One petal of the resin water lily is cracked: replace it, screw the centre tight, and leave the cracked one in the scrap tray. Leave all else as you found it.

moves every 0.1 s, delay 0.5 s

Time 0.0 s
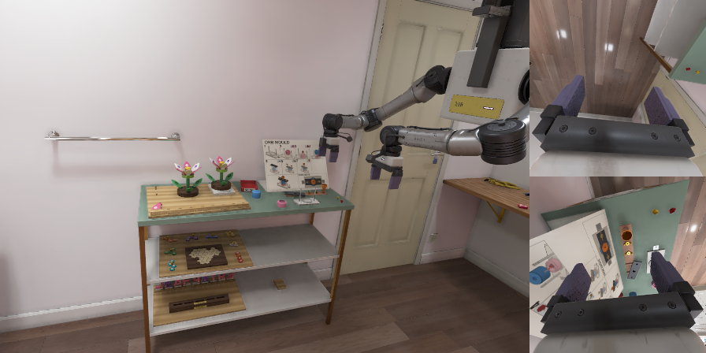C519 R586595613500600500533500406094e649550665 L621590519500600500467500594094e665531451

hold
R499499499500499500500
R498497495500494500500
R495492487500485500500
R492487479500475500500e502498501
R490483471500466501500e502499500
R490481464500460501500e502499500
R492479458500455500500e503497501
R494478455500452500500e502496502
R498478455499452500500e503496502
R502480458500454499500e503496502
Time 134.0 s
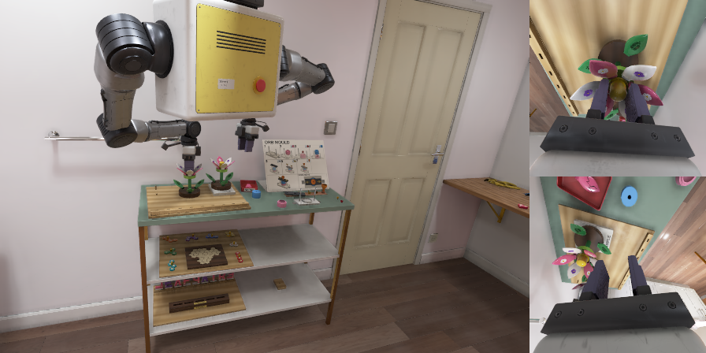C519 R485583578494599492574499433033e561501592 L427607566500600500462500593030e385554496

hold
L500500499500500501471
L501500499
hold
L501500500500502500500
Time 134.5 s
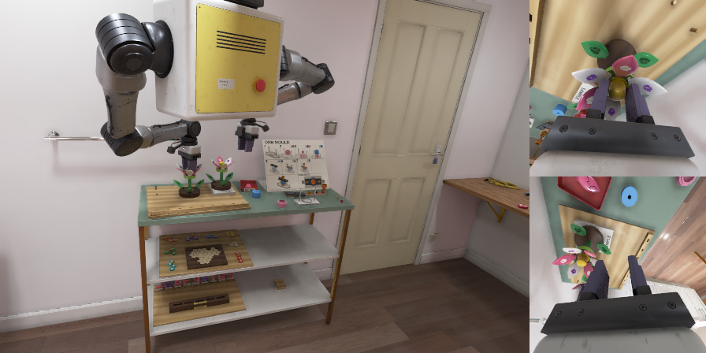C519 R485583578494599492574499433033e561501592 L427607566501600500426501568030e389558494

L500500500500510499500
L500501500500520499500
L500502499500536500500
L500503499500550500500
L500504499500557500500e487485509
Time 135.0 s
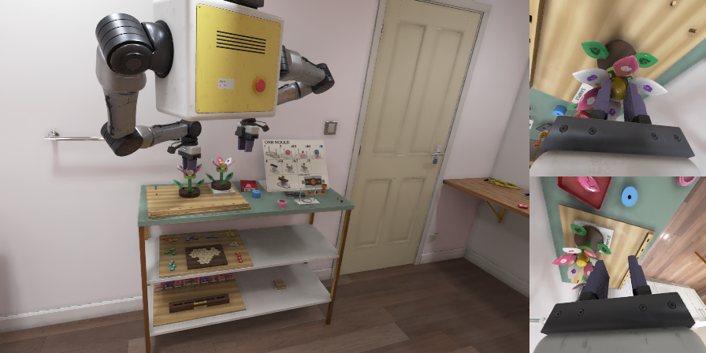C519 R485583578494599492574499433033e561501592 L427607566500600500427500568023e389558494

L500505499500558500500e487484509
L500506499500558500500e490485509
L500506499500558500500e492486508
L500506498500559500500e492486508
L500506498500558500500e493486508
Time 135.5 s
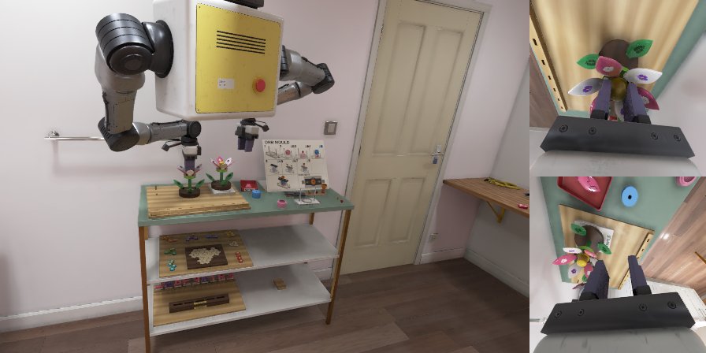C519 R485583578494599492574499433033e561501592 L427607566500600500486500599023e385554496

L500506498500558500500e494486507
L500506498500558500500e496487507
L500506498500558500500e497488507
L500506498500559500500e497488507
L500506498500559500500e498488507
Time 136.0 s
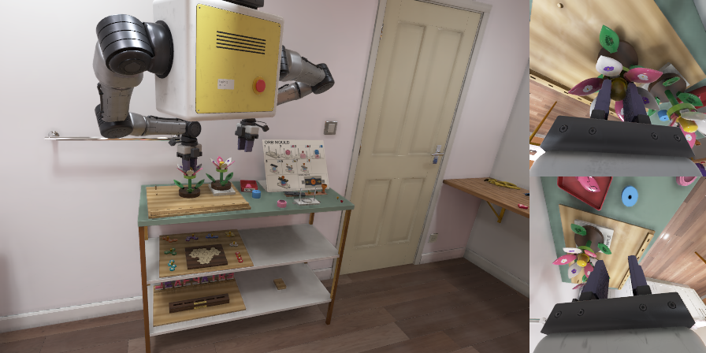C519 R485583578494599492574499433033e561502592 L427607566500600500579500562023e380545501

L500506498500558500500e499489507
L500506498500558500500e500489507
L499506498500558501500
L499506498500559501500
L499506498500559501500
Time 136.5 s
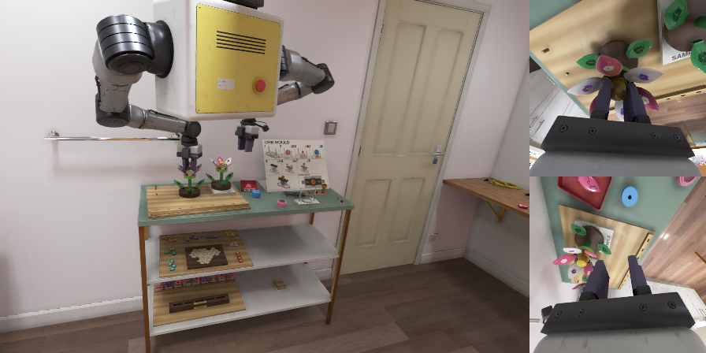C519 R485583578494599492574499433033e561502592 L427607566500600500593500464023e378537505

L499505498500558500500
L499504499500557500500e501489506
L499503499500554500500e501490506
L499502499500546501500
L499502499501529501500
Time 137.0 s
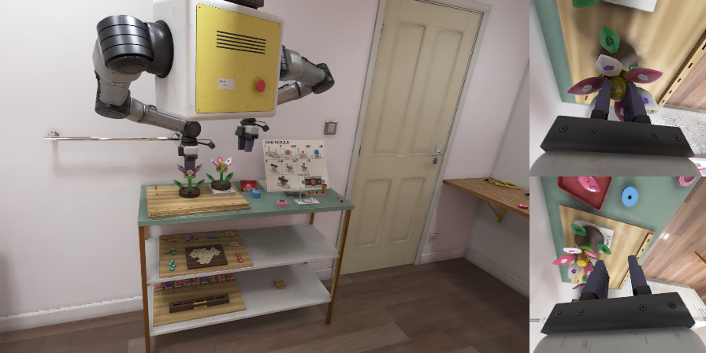C519 R485583578494599492574499433033e561501592 L427607566500600500516500401023e377531508

hold
L499502499500502500500
hold
hold
L499501499500500500510
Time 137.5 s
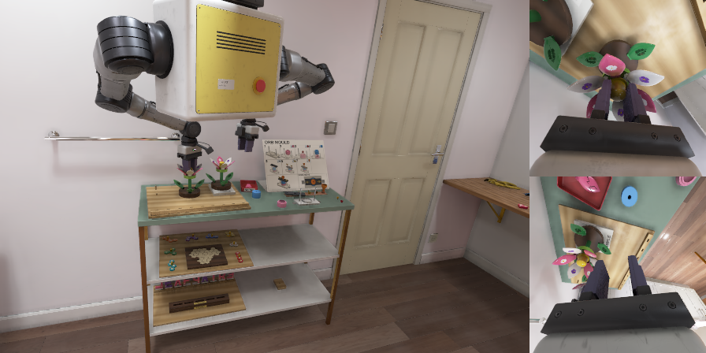C519 R485583578494599492574499433033e561502592 L427607566500600500437500422023e377527511

L499500499500498500507
L499500500500490500500
L500500500500480500500
L500500500500464500500e500503498
L500500500500450500500
L500500500500443500500
L501500500500442500500
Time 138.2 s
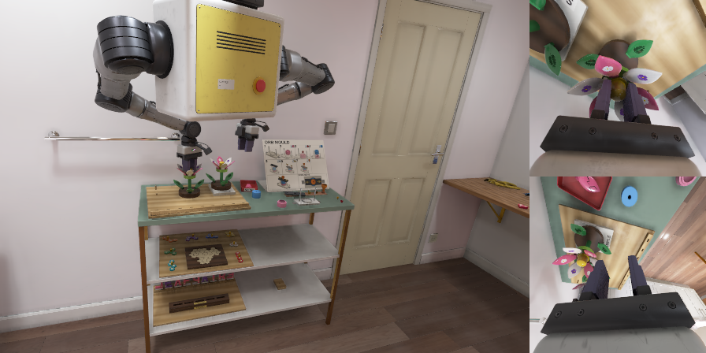C519 R485583578494599492574499433033e561502592 L427607566500600500440500420026e377527510

L501500500500442500500e500510495
L500500500500442500500
L500500500500442500500
L500501500500442500500
L500501500500442500500e502512493
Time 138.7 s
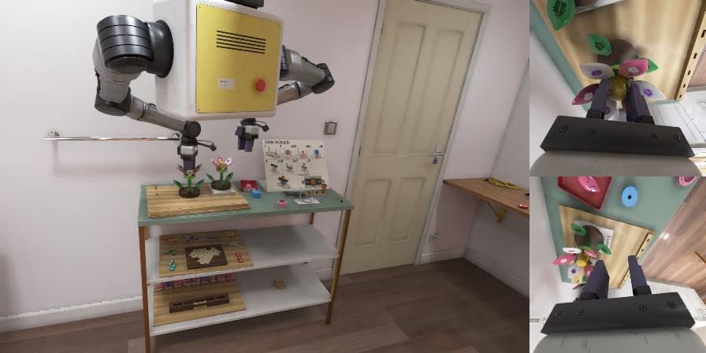C519 R485583578494599492574499433033e561501592 L427607566500600500520500402030e377531508

L500500500500442500500
L500500500500442500500
L500500500500442500500e503514492
L500500500500442500500
L500500500500442500500
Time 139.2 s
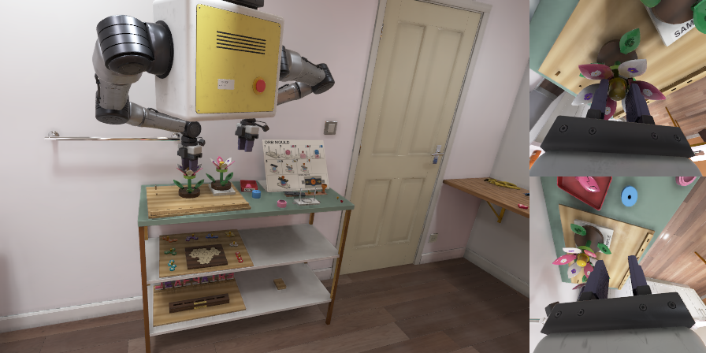C519 R485583578494599492574499433033e561501592 L427607566500600500595500468030e378538505

L500501499500442500500e506515492
L500501500500442500500
L500500501500442500500
L500500500500442500500e509515491
L500500500500442501500
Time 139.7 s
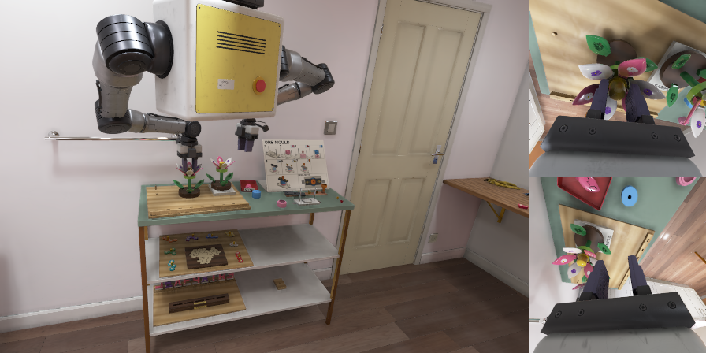C519 R485583578494599492574499433033e561502592 L427607566500600500576500565030e380545501

L500500500500443501500
L501501499500447500500e512515492
L500500500500454500500
L500499500500471500500
L501500500
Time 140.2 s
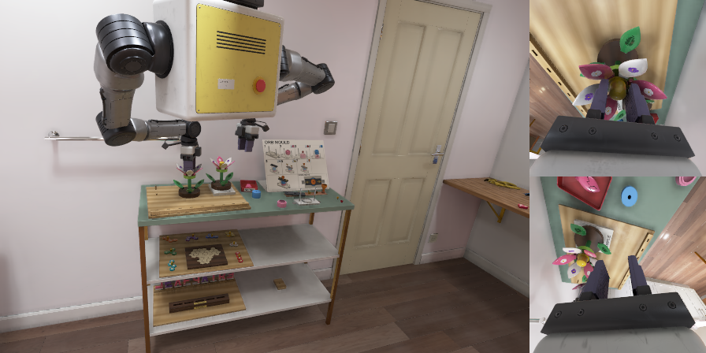C519 R485583578494599492574499433033e561501592 L427607566500600500482500598030e384553496

hold
hold
L500500500500500500470
L499500500
hold
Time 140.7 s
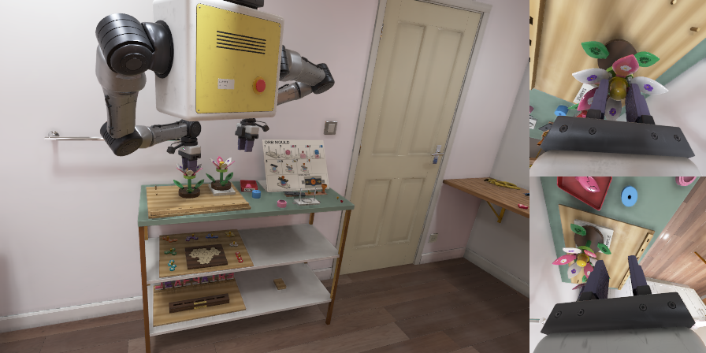C519 R485583578494599492574499433033e561501592 L427607566500600500426500568030e389559493

hold
hold
hold
hold
hold
L499500501500502500500
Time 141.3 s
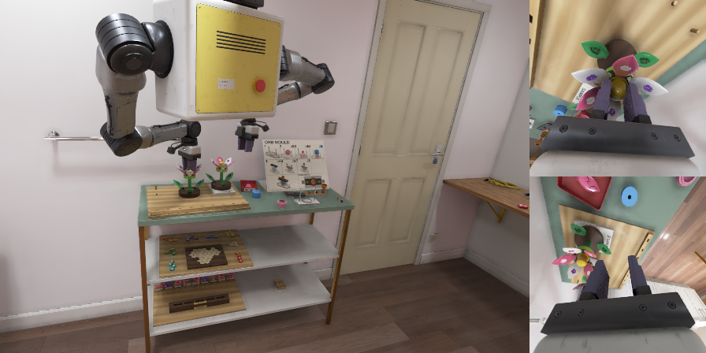C519 R485583578494599492574499433033e561501592 L427607566500600500426500568023e389559493

L499501501500510500500
L500502500500520500500
L500502500501536500500e490490506
L501503499501550500500
L500504499500557500500
L500505499500558501500e489484510
L500506499501558500500e489483510
L501506499500559500500e491484509
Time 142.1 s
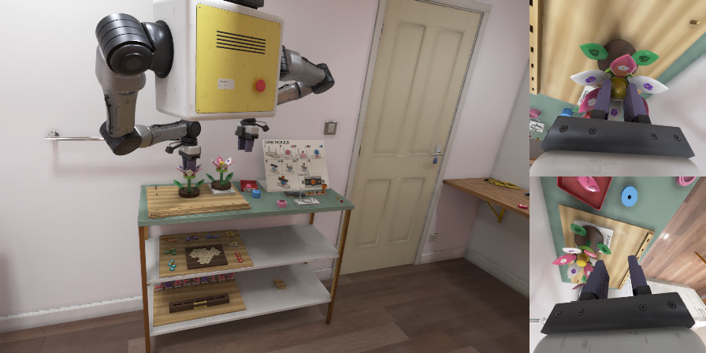C519 R485583578494599492574499433033e561501592 L427607566500600500441500581023e387556495

L501506499500559500500e493486508
L501506499500559500500e495487508
L501506499500559500500e496487508
L501506499500559500500e497487508
L501506499500559500500e497487508
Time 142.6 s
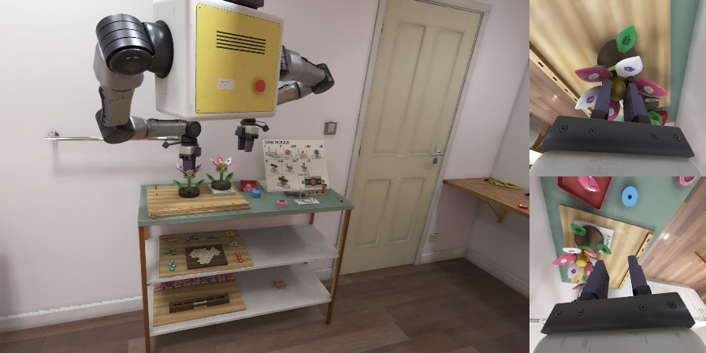C519 R485583578494599492574499433033e561501592 L427607566500600500536500593023e381548500

L501506499500559500500e498488507
L501506499500559500500e499489507
L501506499500559500500e500489507
L501506499500559500500e501489507
L501506499500559500500e501490506
